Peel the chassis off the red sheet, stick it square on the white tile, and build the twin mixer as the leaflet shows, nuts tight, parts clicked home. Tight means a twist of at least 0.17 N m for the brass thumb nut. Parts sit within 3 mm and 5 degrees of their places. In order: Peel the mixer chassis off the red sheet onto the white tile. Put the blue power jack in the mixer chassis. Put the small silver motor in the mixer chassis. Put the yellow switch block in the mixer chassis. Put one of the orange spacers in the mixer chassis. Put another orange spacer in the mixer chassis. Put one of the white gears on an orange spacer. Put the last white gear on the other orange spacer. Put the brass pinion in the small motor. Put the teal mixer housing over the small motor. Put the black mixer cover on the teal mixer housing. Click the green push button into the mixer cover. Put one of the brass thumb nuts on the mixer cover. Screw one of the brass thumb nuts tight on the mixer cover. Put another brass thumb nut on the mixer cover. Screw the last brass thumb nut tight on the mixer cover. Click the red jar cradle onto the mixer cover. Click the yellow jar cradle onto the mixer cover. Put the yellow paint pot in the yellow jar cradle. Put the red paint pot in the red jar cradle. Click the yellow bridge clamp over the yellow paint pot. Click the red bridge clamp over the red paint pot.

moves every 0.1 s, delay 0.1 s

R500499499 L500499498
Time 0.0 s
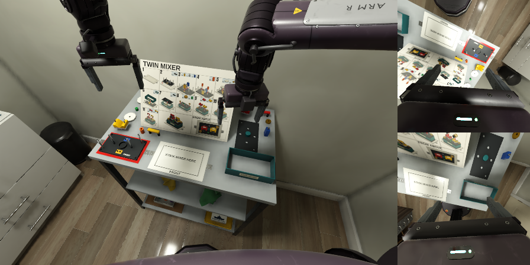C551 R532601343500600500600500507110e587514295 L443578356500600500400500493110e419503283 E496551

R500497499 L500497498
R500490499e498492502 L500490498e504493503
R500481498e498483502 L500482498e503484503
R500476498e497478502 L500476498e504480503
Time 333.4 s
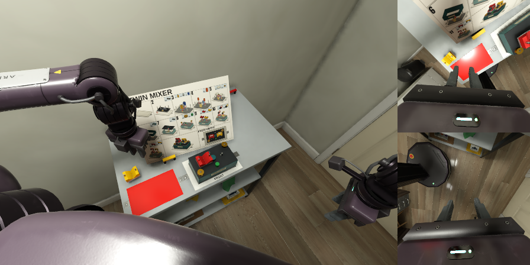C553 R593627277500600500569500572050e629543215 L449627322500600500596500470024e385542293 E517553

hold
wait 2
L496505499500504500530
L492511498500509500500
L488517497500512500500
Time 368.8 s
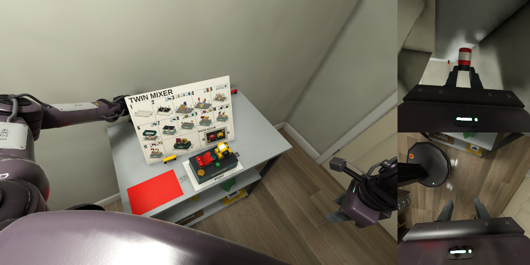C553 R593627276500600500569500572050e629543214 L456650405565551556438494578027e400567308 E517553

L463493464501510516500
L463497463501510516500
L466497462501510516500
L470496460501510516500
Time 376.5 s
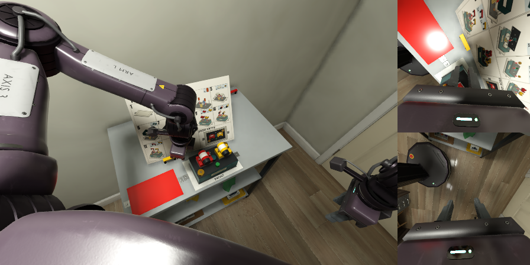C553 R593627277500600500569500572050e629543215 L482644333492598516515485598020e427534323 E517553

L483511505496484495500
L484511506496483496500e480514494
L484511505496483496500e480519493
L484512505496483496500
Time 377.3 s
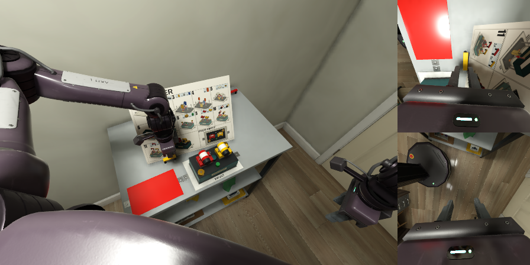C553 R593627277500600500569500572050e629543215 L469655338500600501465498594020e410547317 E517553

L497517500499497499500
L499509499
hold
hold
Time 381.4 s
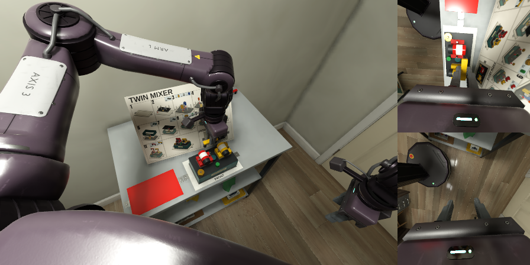C553 R593627277500600500569500572050e628543215 L514630337500600499458501591013e445535326 E517553

L520512499
L506514500
L499510499
hold
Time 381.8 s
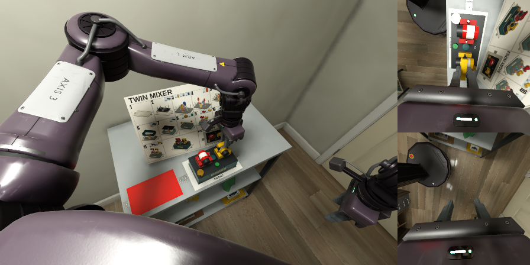C553 R593627277500600500569500572050e628543215 L524635337501600499457501590013e455539326 E517553

hold
hold
L499502500
L498504500499499500500
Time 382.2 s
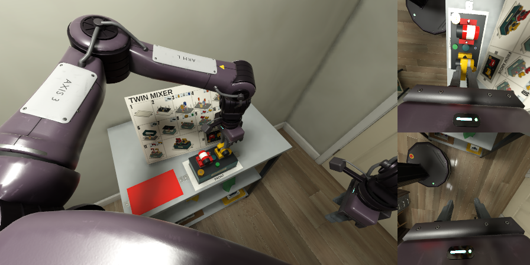C553 R593627277500600500569500572050e629543215 L525636336501600499457501590013e456540326 E517553

L498506500
L498506500500500500500
L498504499
hold
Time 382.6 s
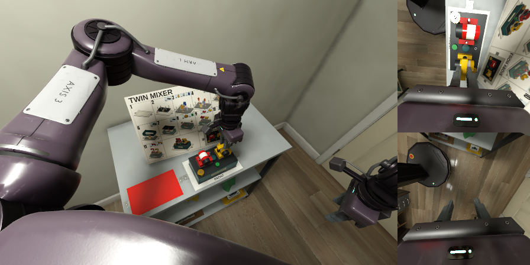C553 R593627277500600500569500572050e628543215 L524639337501600498457502590013e456541326 E517553

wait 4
L498499499
hold
hold
L498503499
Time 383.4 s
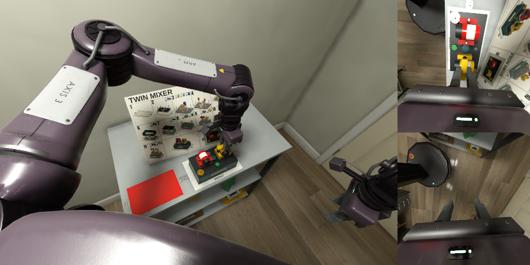C553 R593627277500600500569500572050e628543215 L524639337501600498457502590013e456541326 E517553

L498507499
hold
L498502499
hold
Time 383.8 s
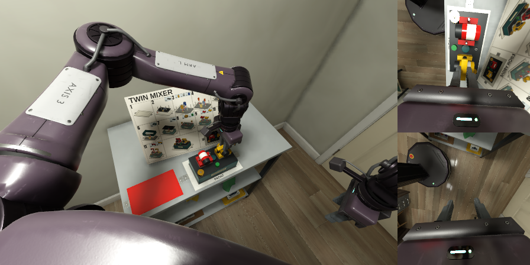C553 R593627277500600500569500572050e628543215 L524641337501600498457502590013e456542326 E517553

hold
L498505499
L498508499
L498510499
L497512499
L497513499
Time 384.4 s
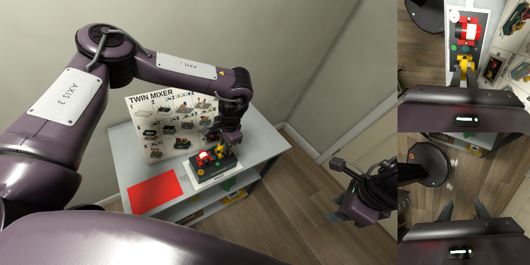C553 R593627277500600500569500572050e629543216 L525641337501600499457501590013e457543327 E517553

hold
L497514499
hold
hold
L497507499
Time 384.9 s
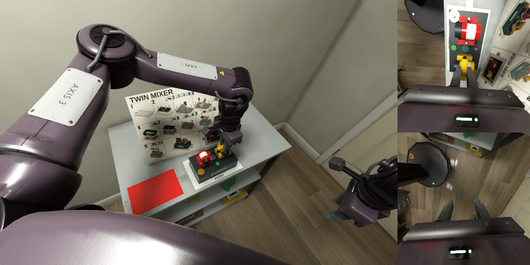C553 R593627277500600500569500572050e629543217 L525641338501600499457501590013e457543327 E517553

L497502499500500500510
L497500499500500500508e503496499
Le504496499
hold
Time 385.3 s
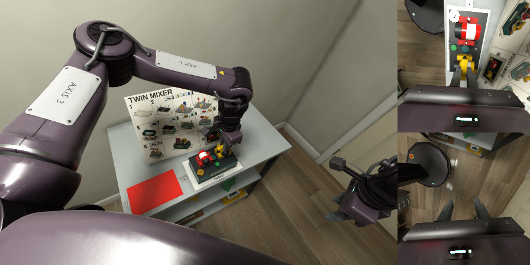C553 R593627277500600500569500572050e628543215 L524641337501600499457501590013e456542326 E517553

hold
hold
hold
L499499498500500500500
hold
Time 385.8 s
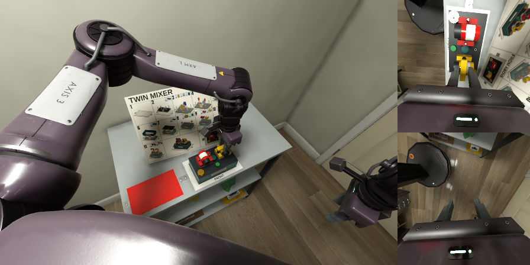C553 R593627277500600500569500572050e628543215 L524641337501600499457501590021e456542326 E517553

hold
L499500500
hold
L498498499
L497487499
L494478498
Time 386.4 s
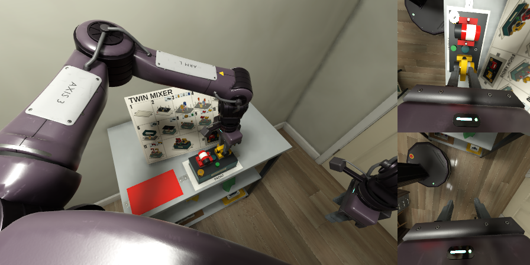C553 R593627277500600500569500572050e628543215 L524641337500600499457501590021e456541326 E517553

L479478495500501500500
L463484491500502500500
L454490491500502500500
L451495490500502500500
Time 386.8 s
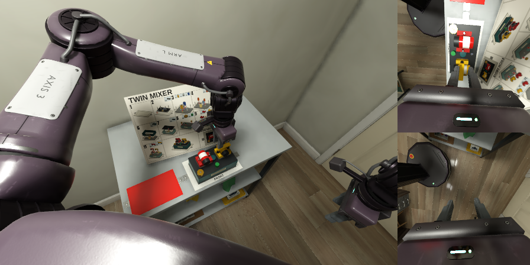C553 R593627277500600500569500572050e628543215 L515632335501600499458501591021e446537326 E517553

L451497489500503500500e457495492
L452497489
L452496489500502501500
L451496490500503501500
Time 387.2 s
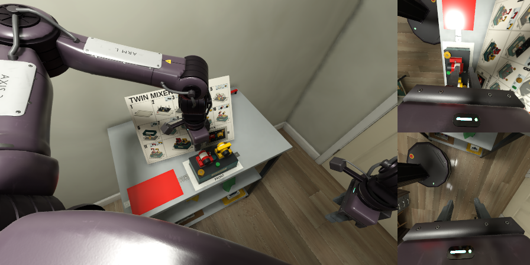C553 R593627277500600500569500572050e629543215 L495630331501600499461501592021e426535322 E517553

L451496490500503500500
L451496489500502500500e457503475
L452496489500502500500e458503471
L453496490500502501500
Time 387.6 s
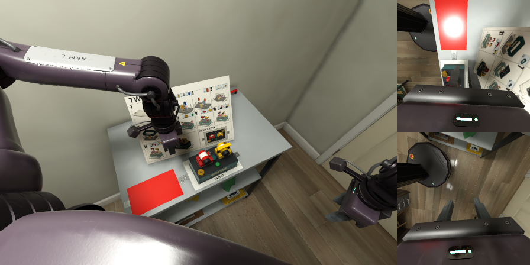C553 R593627277500600500569500572050e629543215 L473629327501600500465501594021e405536313 E517553

L457497491500502501500
L464497492500502500500
L473498493
L482498495501501501500
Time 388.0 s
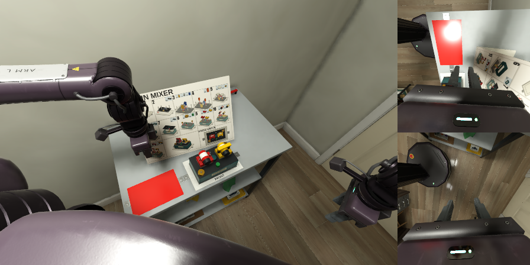C553 R593627277500600500569500572050e629543215 L455628323501600500468501595021e388541298 E517553

L491499498
hold
L500500499
hold
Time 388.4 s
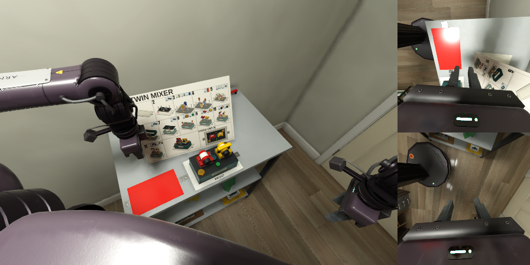C553 R593627277500600500569500572050e629543215 L450627323500600500469500595021e385543294 E517553

hold
hold
hold
hold
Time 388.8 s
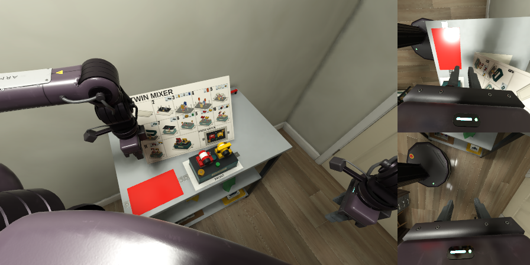C553 R593627277500600500569500572050e629543215 L450627322500600500469500595021e385543294 E517553

hold
B500499502
B501495508
B502490516
B503485524
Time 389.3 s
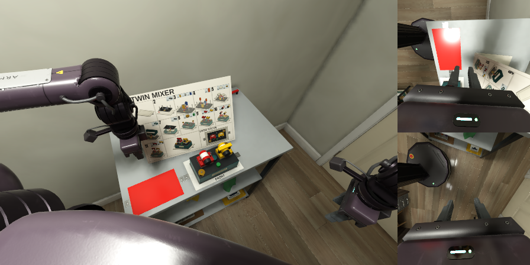C553 R594627277500600500569500572050e629543214 L450627322500600500469500595021e386543294 E517553

B503481532
L502499498 B504476540
B506472547
B507468554
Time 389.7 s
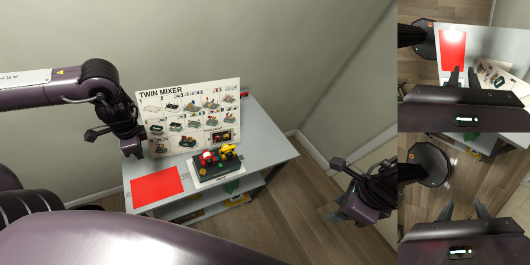C553 R593627277500600500569500572050e628543213 L450627322500600500469500595021e385543296 E517553

B508465559
B508462565
B509459570
B510457573
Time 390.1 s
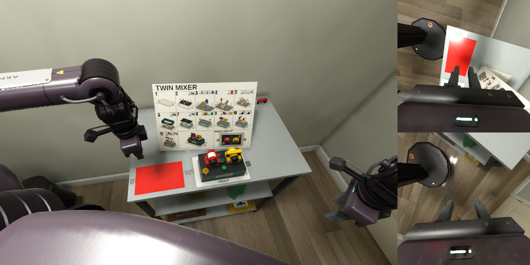C553 R593627277500600500569500572050e627543212 L450627322500600500469500595021e385543297 E517553

B511455576
B511454579
B511453581
B511453581
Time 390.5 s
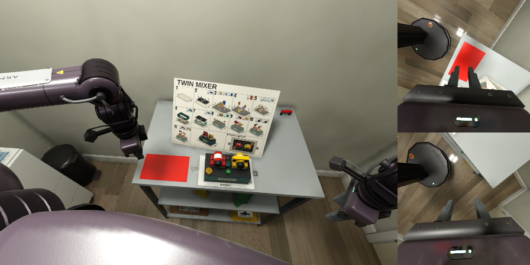C553 R593627277500600500569500572050e626543212 L450627322500600500469500595021e385543298 E517553

B511453580
B511454579
B511455577
B510456574
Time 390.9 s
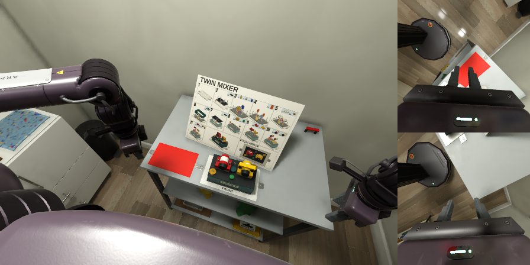C553 R593627277500600500569500572050e626543212 L450627322500600500469500595021e385543298 E517553

B510458570
B509461566
B508464561
B507468555
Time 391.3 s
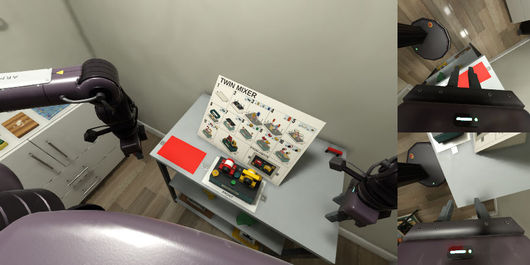C553 R593627277500600500569500572050e626543213 L450627322500600500469500595021e384543297 E517553

B506472548
B505476542
B503480534
B502485526
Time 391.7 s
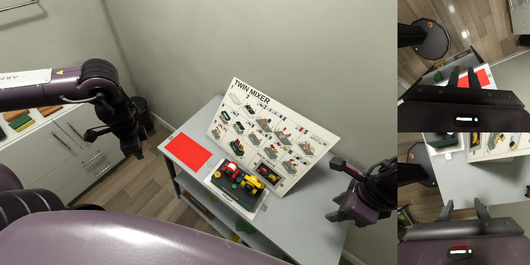C553 R593627277500600500569500572050e627543214 L450627322500600500469500595021e384543295 E517553

B502489518
B501494510
hold
hold
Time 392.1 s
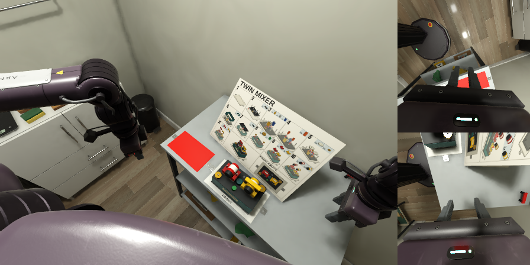C553 R593627277500600500569500572050e628543215 L450627322500600500469499595021e384543294 E517553

hold
hold
hold
hold
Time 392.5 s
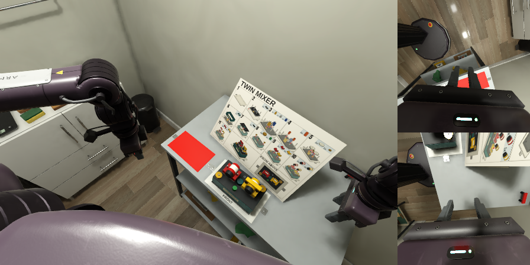C553 R593627277500600500569500572050e629543215 L450627322500600500469500595021e385543294 E517553

E493501
E471503
E439506
E411509
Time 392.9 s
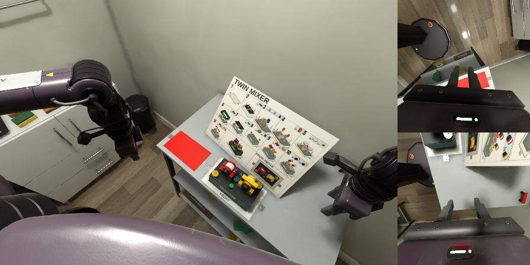C554 R590627283500600500564500576050e630543224 L444627319500600500463500593021e381543286 E514554

E398510
E405509
E432506
hold
